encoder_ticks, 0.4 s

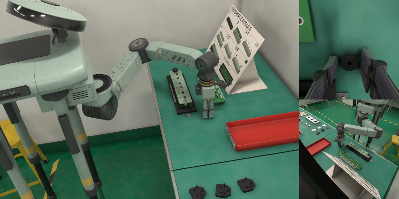R joints -54 98 80 113 79 96 -50, 668 -23 23, 0 0 -100, -17 -98 0, 38. Torso joints 568. Base. Camera 253 -1074 939, 13 79 -59, 96 -24 -11
1430,3161,2954,3337,2942,3146,1476,38,568,0,0,2048

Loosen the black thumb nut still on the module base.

1418,3206,2905,3314,2886,3176,1667,38,569,0,0,2048
